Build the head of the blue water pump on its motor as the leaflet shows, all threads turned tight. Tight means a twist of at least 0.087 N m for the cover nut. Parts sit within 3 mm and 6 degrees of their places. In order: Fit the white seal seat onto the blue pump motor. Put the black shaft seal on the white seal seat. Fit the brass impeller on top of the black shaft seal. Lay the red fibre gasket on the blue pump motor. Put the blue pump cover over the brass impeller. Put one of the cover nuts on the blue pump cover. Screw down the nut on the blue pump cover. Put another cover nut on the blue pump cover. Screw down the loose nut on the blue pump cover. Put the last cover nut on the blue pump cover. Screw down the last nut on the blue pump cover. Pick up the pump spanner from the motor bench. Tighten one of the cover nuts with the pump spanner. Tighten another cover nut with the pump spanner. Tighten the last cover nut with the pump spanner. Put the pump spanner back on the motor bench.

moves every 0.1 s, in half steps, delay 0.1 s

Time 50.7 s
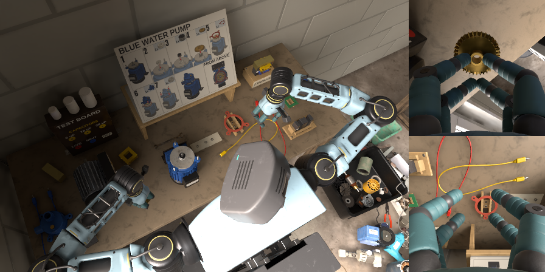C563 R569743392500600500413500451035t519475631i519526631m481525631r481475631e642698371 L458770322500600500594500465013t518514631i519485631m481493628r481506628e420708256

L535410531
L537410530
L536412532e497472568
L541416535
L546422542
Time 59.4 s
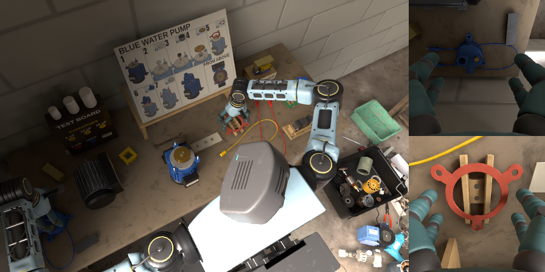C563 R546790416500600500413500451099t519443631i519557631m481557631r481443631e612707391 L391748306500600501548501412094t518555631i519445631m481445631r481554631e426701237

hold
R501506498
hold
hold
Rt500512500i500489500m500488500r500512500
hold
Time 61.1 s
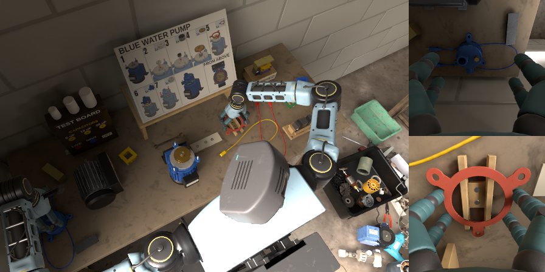C563 R546792416500600500413500452081t519453631i519550631m481544631r481456631e612708391 L391748306500600501548501412094t518555631i519445631m481445631r481554631e426701237

R483448480
R467434463
R454422448e481470508
R445416439e474464508
R442414434
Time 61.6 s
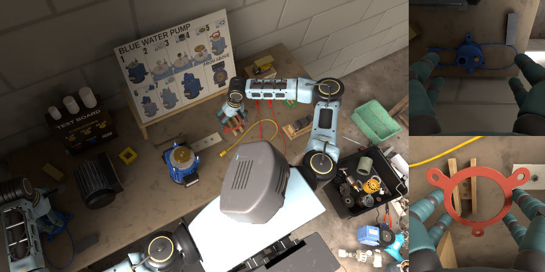C563 R541780411500600500412500452081t519453631i519550631m481544631r481456631e612704391 L391748306500600501548501412094t518555631i519445631m481445631r481554631e426701237

R440414433
R440414433
R440414433
R439412435
R439412435
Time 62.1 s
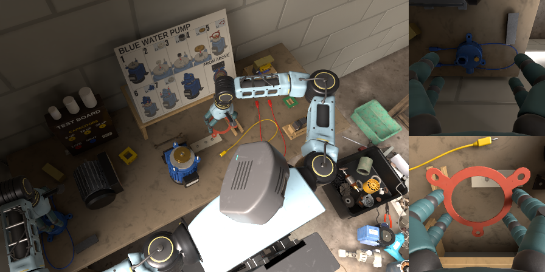C563 R527761397500600501412500452081t519453631i519550631m481544631r481456631e603696393 L391748305500600501548501412094t518555631i519445631m481445631r481554631e426701237

R440414436e440458500
R440418433e434454496
R436426428
R430444423
R425472417
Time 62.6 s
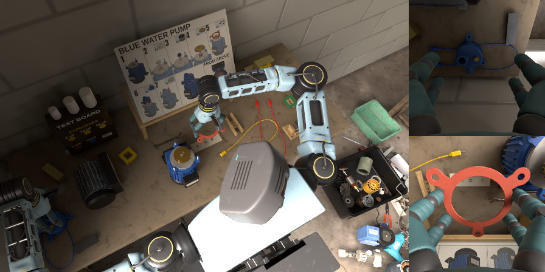C563 R513743382500600501412501452081t519453631i519550631m481544631r481456631e589687393 L391748305500600501548501412094t518555631i519445631m481445631r481554631e426701237

R423500416
R426524418e408502479
R437532431e421506479
R452530447e442508481
R471522466
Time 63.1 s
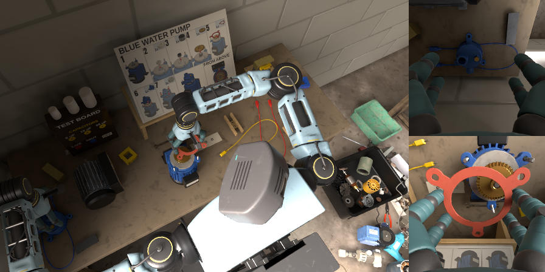C563 R496742365501600500412501452081t519453631i519550631m481544631r481456631e569685389 L391748305500600501548501412094t518555631i519445631m481445631r481554631e426700237

hold
hold
hold
hold
hold
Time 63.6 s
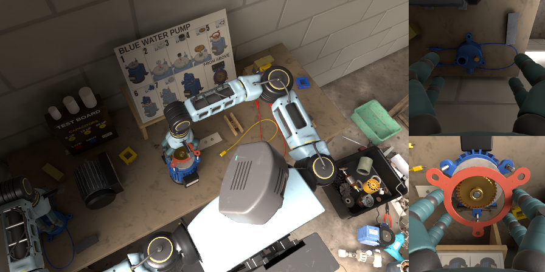C563 R492745360500600500412500452081t519453631i519550631m481544631r481456631e564686387 L391748305500600501548501412094t518555631i519445631m481445631r481554631e426701237

R504512498500500503500
R507524498
R507528498500498503500
R507526498
R504522498
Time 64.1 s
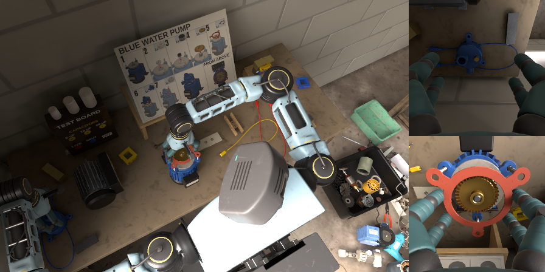C563 R493748360499600500413499451081t519453631i519550631m481544631r481456631e565688388 L391748305500600501548501412094t518555631i519445631m481445631r481554631e426701237

R504520498
R503520500
R503522500
R503522500
R503520500
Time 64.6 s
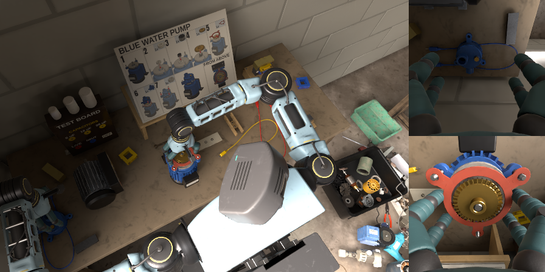C563 R493753360499600500413499451081t519453631i519550631m481544631r481456631e564690388 L391748305500600501548501412094t518555631i519445631m481445631r481554631e426701237

R503514500
hold
hold
hold
Rt500502500i500498500 L493516500
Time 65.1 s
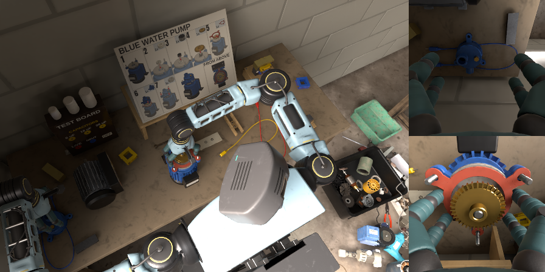C563 R493756360499600500413499451082t519453631i519550631m481544631r481456631e564692388 L391748305500600501548501412094t518555631i519445631m481445631r481554631e426701237

R503500500t500501500i500501500m500499500 L481538498
Rt500498500i500502500m500502500r500498500 L467570498499500502500
Rt500495500i500504500m500505500r500495500 L457592498
Rt500491500i500508500m500511500r500489500 L450604497499500502500
Rt500494500i500505500 L450602497
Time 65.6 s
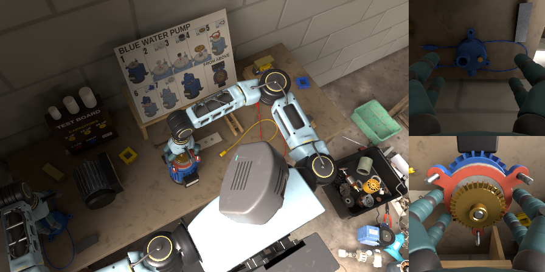C563 R493756360499600500413499451088t519449631i519553631m481547631r481453631e564692388 L384761305501600500548500412094t518555631i519445631m481445631r481554631e425702239

Ri500501500m500506500 L460582497
R503494500i500498500 L474558498
R504480498 L487530498
R506462499
R515446506e514472501
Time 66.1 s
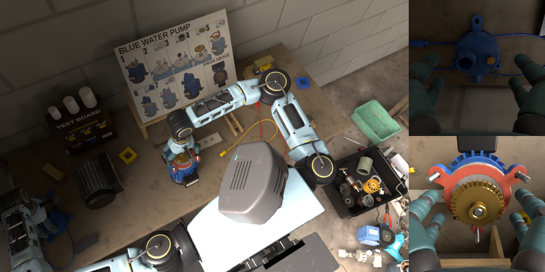C563 R493754360499600500413499451095t519445631i519555631m481555631r481445631e565690388 L377776305500600500548500412094t518555631i519445631m481445631r481554631e423706245

R531440515e531470505 L503498500499500502500
R558440533e558472513
R583446546e586480519
R599458558e603488519
R608472563e609498514
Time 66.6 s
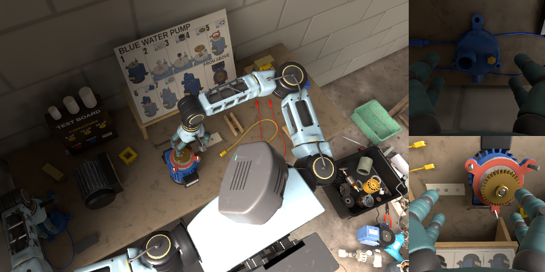C563 R503742366498600500413499451095t519444631i519555631m481555631r481445631e574685390 L377776305500600500548500412094t518555631i519445631m481445631r481554631e423706245

R610492564500500497500e613510509
R610510564e613518502
R610524564e614526495
R610532564e612530486
R610534564e608532478
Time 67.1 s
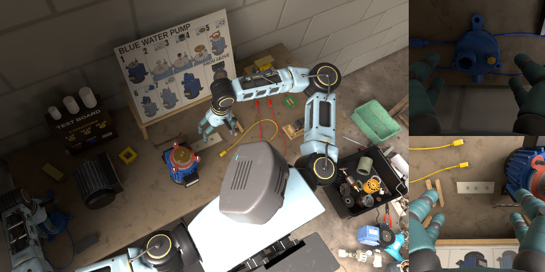C563 R526742380498600500413499451095t519444631i519555631m481555631r481445631e600687392 L377776305500600500548500412094t518555631i519445631m481445631r481554631e423706246

R610534564e604532470
R603532559e592530466
R592528554e578526466
R572522541e556520472
R551516528e535510479 L501498498
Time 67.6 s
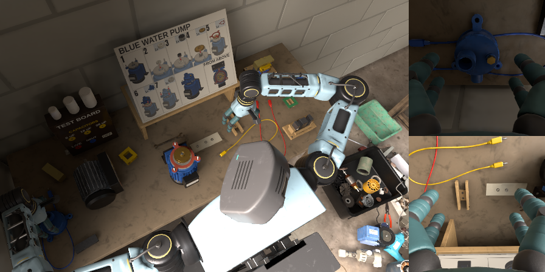C563 R547749394499600500413499451095t519444631i519555631m481555631r481445631e623694386 L377776305500600500548500412094t518555631i519445631m481445631r481554631e423706246

R529510514
hold
R504500501
hold
hold
L503514500
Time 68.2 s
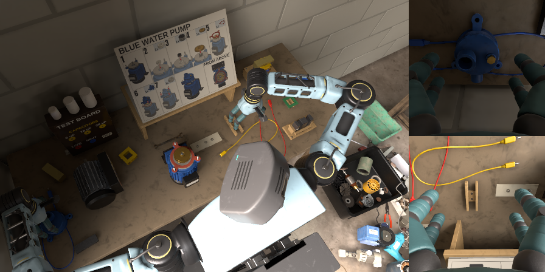C563 R552751396499600500413499451095t519444631i519555631m481555631r481445631e628696383 L377776305500600500548500412094t518555631i519445631m481445631r481554631e423706246

L503530500
L503546500
L503550500
L503550500
L502546497502500501500
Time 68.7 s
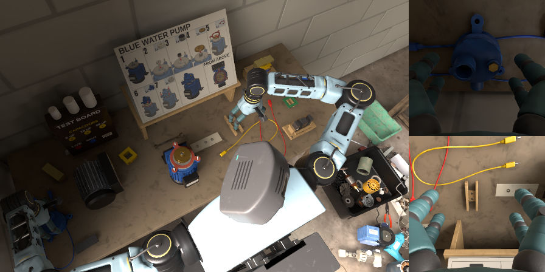C563 R552751396499600500413499451095t519444631i519555631m481555631r481445631e628696383 L377783305500600499548499412094t518555631i519445631m481445631r481554631e422707247

L501538498
L503530500
L503518500
hold
hold
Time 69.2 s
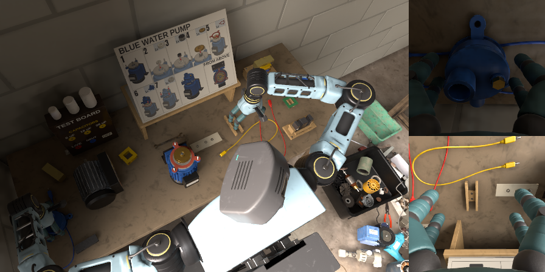C563 R552751396499600500413499451095t519444631i519555631m481555631r481445631e628696383 L377791305500600500548500412094t518555631i519445631m481445631r481554631e422709249

hold
Lt500494500i500505500m500506500r500494500
Lt500488500i500511500m500512500r500488500
Lt500488500i500511500m500512500r500488500
Lt500490500i500511500m500511500r500490500
Lt500495500i500504500m500505500r500495500
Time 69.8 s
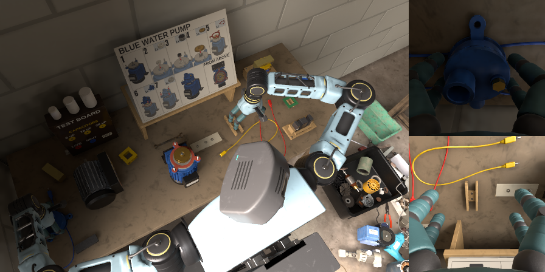C563 R552751396499600500413499451095t519444631i519555631m481555631r481445631e628696383 L377792305500600500548500412075t518544631i519453631m481454631r481545631e422709249

Lt500501500i500504500m500499500r500501500
Lt500495500i500508500m500509500r500491500
Lt500483498i500525497m500526497r500474497
Lt500472495i500539491m500541490r500459490
Lt500471493i500542488m500544487r500456487
Lt500472494i500541488
Lt499476495i500537490m500539490r500462490
Lt499480497i500532493m500533493r500468493
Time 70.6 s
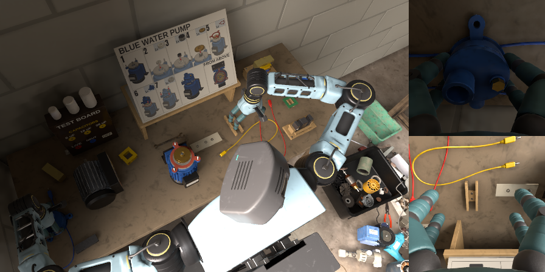C563 R552751396499600500413499451095t519444631i519555631m481555631r481445631e628696383 L377792305500600500548500412064t519540631i519459631m481458631r481541631e422709249

Lt499483498i500527495m500529495r500472495
L501496498t499485498i500524496m500526496r500475496
Lt499486499i500523497m500525497r500476497
hold
Lt499484499i500525496m500527496r500474496
L503494500t499480498i500530494m500532494r500469494
L503480500t499478496i500533492m500535492r500466492
L503464500
L507438500500494500500i500533493m500534493
L512412504500486500500t499481497i501531494m501532494r501469494
L518390506500478500500t499482498i501529495m501530495r501471495
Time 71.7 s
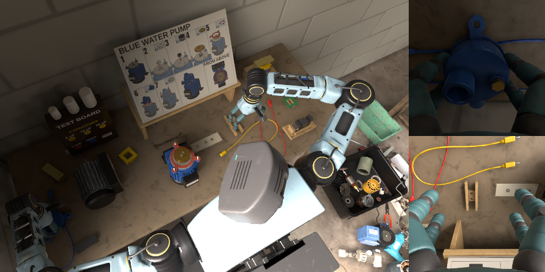C563 R552751396500600500413500451095t519444631i519555631m481555631r481445631e628696383 L377787305500600500549500413064t519539631i519459631m481458631r481541631e422708247

L521376508500470500500t499483498i501527495m501528495r501473495
L524370511500466500500t499484498i501526495m501528495r501473495
L526368512500464500500t499483498i501527495m501529495r501472495
L532368514500464500500i501528495m501530495r501472495
L542372517500462500500t499482498i501528495r501471495
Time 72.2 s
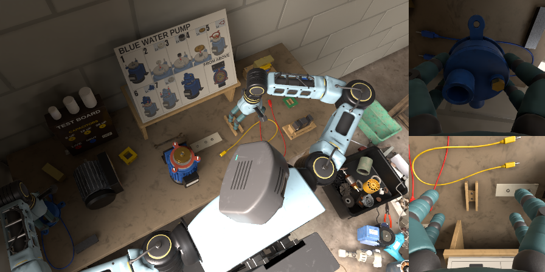C563 R552751396500600500413500451095t519444631i519555631m481555631r481445631e628696383 L381759307500600500568500427064t519540631i519459631m481458631r481541631e424703243

L559384524500458500500
L576400532500456500500
L595424543500456500500
L607446550501458498500
L615468553501460498500i501529494m501531494r501471494
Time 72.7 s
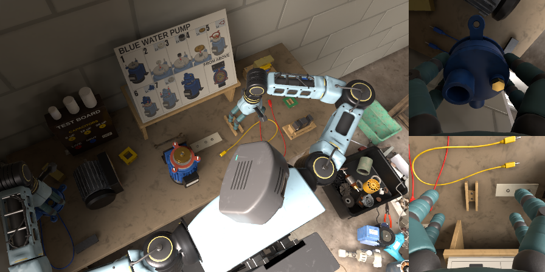C563 R552751396500600500413500451095t519444631i519555631m481555631r481445631e628696383 L394739313499600500586501449064t519540631i519459631m481458631r481541631e423701244

Re497500500 L619484554500462497500e491498533
L622492553498464499500e489500542
L624494555500464500500i501529495m501530495r501471495e487500550
L624496555500466500500e486504559
L624496555501466498500e488504570
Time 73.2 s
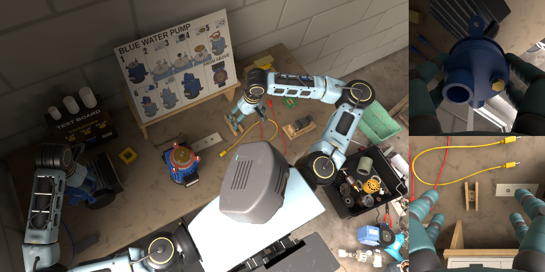C563 R552751396500600500413500451095t519444631i519555631m481555631r481445631e628696383 L419736325499600500597501476064t519540631i519459631m481458631r481541631e421701251

L622496553500466497500i501529494m501531494r501471494e490504580
L622496553501464498500e490504590
L622496553501464498500i501529494m501531494r501470494e497502598
L622496553501464498500i501529494m501530494r501471494e503498604
L622496553501464498500i501529494m501530494r501471494e511498610
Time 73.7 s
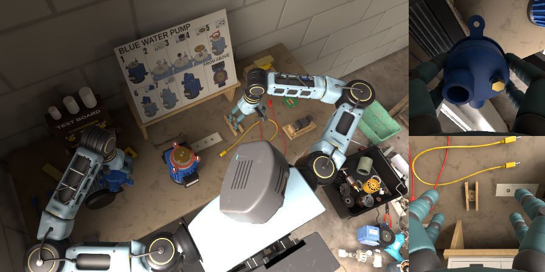C563 R552751397500600500413500451095t519444631i519555631m481555631r481445631e628696383 L444736337499600500600501503064t519540631i519459631m481458631r481541631e419702268

Re499502502 L624496555501466498500i501529495m501530495r501471495e521484610
L624496555501466498500i501528495m501530495r501471495e529474611
L622496553501466498500i501528495m501530495r501471495e539460609
L619498551501464498500i501529494m501531494r501471494e543458599
L610502547501466498500i501529494m501531494r501471494e551466595
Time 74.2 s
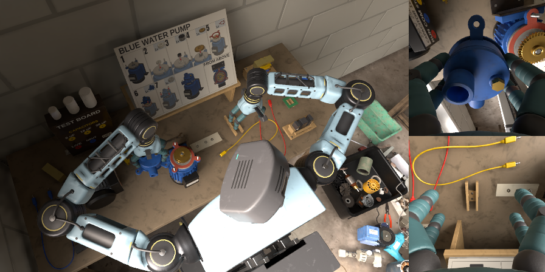C563 R552751397500600500413500451095t519444631i519555631m481555631r481445631e628696383 L470736349499600500596501529064t519540631i519459631m481458631r481541631e423698292

L581516532501470498500i501529494m501531494r501470494e537484565
L545530516501478498500i501529494m501530494r501471494e523500537
L516526505501486498500i501528495m501530495r501471495e508506513
L504514498i501528495m501530495r501471495e502506504
Li502528495m502530495r502471495
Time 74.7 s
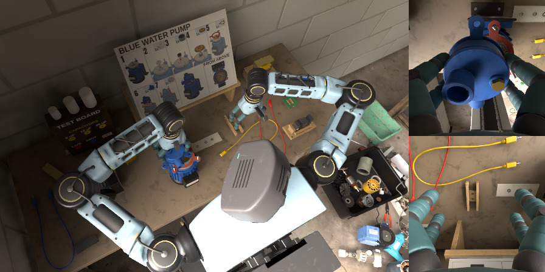C563 R553751397499600500413499451095t519444631i519555631m481555631r481445631e628696383 L486740356499600500588501548064t519540631i519459631m481458631r481541631e430695305

Li502529494m502531494r502471494
Li502529494m502531494r502470494
Li502529494m502530494r502470494
Li502529494m502530494r502471494
L498496496i502529495m502530495r502471495
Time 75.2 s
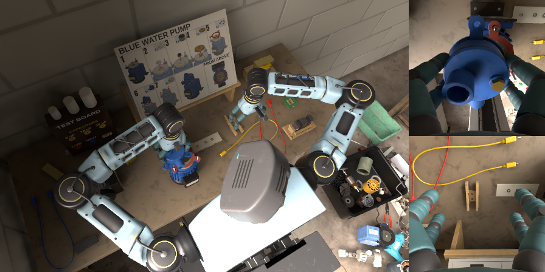C563 R552751397499600500413499451095t519444631i519555631m481555631r481445631e628696383 L486741356500600500587500549064t519540631i519459631m481458631r481541631e430695305

Li502528495m502530495r502471495
L498496496i502528495m502530495r502471495
Li502529494m502531494r502471494
Li502529494m502531494r502470494
Li502529494m502530494r502470494
Li502529494m502530494r502471494
L508498499i502529495m502530495r502471495e506470502
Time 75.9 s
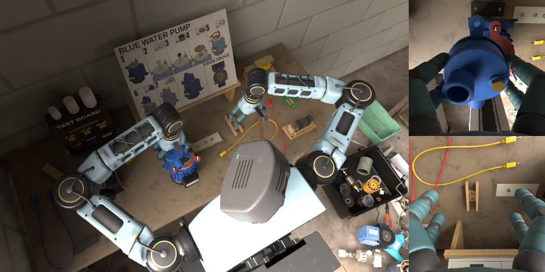C563 R552751397499600500413499451095t519444631i519555631m481555631r481445631e628696383 L486741356500600500587500549064t519540631i519459631m481458631r481541631e430695305

L522500501500502500500i502528495m502530495r502471495e516432505
L532500504i502528495m502530495r502471495e528404506
L538498506i502529495m502531494r502471495e538400509
L534502505502500501500i502529494m502531493r502470494e538418509
L525510503i502529494m502531493r502470494e531444508
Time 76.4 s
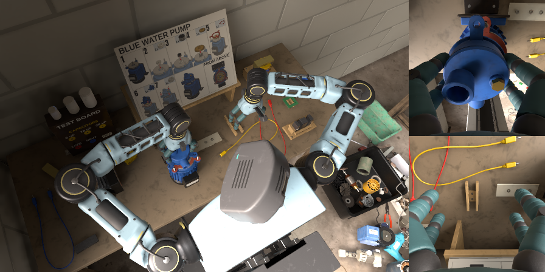C563 R552751397499600500413499451095t519444631i519555631m481555631r481445631e628696383 L491742357500600500588500548064t519540631i519459631m481458631r481541631e434682306

L514512501i502529494m502531494r502470494e521468505
Li502529494m502530494r502471494e510486503
Li502528495m502530495r502471495
Li502528495m502530495r502471495
Li502528495m502530495r502471495
Li502528495m502530495r502471495
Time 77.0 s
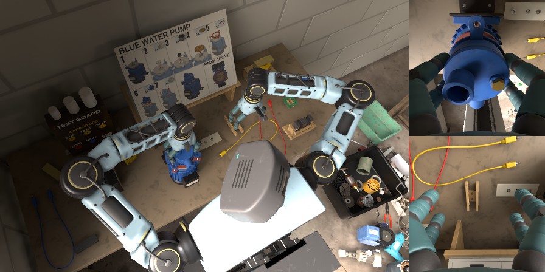C563 R552751397499600500413499451095t519444631i519555631m481555631r481445631e628696383 L494744358499600501588500548064t519540631i519459631m481458631r481541631e439674307

L500500497i502529494m502530494r502471494
L500504497i502529494m502530494r502471494
L500510497i502529494m502530494r502471494e502496501
L501514496i502528495m502530495r502471495e503496502
L501518496i502528495m502530495r502471495e506492502
L501520498i502528495m502530495r502471495e506496505
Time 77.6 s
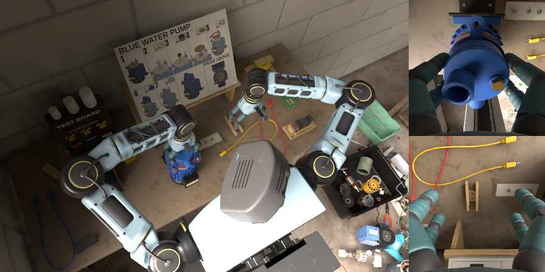C563 R552751397499600500413499451095t519444631i519555631m481555631r481445631e628696383 L494746358499600501588500548064t519540631i519459631m481458631r481541631e439674308

L500518497i502528495m502530495r502471495e506496505
L500516497i502528495m502530495r502471495e505494504
L501510496i502528495m502530495r502471495e504494501
Li503529494m502530494r502471494e504496501
Li503529494m503530494r503471494
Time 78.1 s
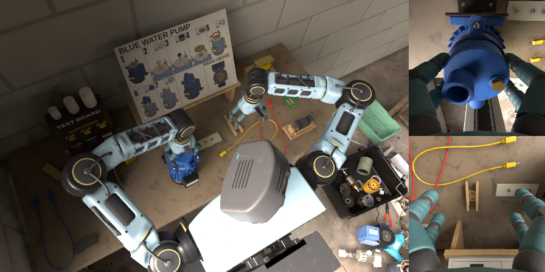C563 R552751397499600500413499451095t519444631i519555631m481555631r481445631e628696383 L494751358499600501588500548064t519540631i519459631m481458631r481541631e440673308

L501500498t499489499i503520497m503522496r503480496
Lt500487498i500519497m500520497
Lt499490499i500514498m500515498r500486498
Rt500500501m500501500r500499500 Lt499491499i500513498m500513498r500488498
Rt500497501i500503501m500503500r500496500
Rt500493501i500507501m500507500r500493500
Rt500491500i500510500m500509500r500491500 Lr500487499
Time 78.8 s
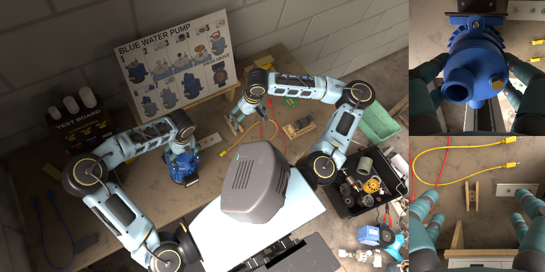C563 R552751397499600500413499451096t519443631i519556631m481556631r481444631e628696383 L494751358499600501588500548059t520536631i519461631m481461631r481537631e440673308

Rm500508500r500492500 Li500515499
hold
Rt500499500
hold
L500500497
R496504499500504500500t500512500i500488500m500488500r500512500 L500502497t499495500i500509500m500509500r500492500
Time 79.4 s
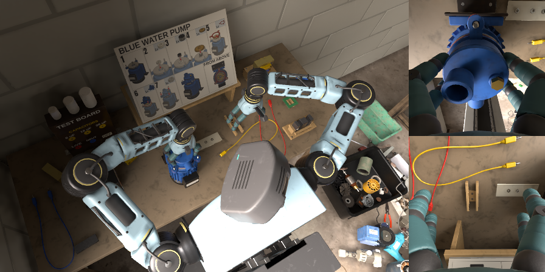C563 R552751397499600500413499451112t519434631i519566631m481566631r481434631e628696383 L494751358499600501588500548063t520538631i519459631m481458631r481539631e440673308

R488516499500512500500 Lt500499500i500501500m500501500r500499500
R476536502500526500500t500510499i500489499m500490499r500510499 Lt500501500i500499500m500499500r500501500
R465556504500540500500t500510499i500489499m500490499r500510499 Lt500503500i500497500m500497500r500503500
R454572505500554500500t500511498i500488498m500489500r500511500e453510527 Lt499511500i500491500m500492500r500509500
R446582505500562500500t500512491i500487491m500488494r500512495 Lt499511500i500492500r500510500
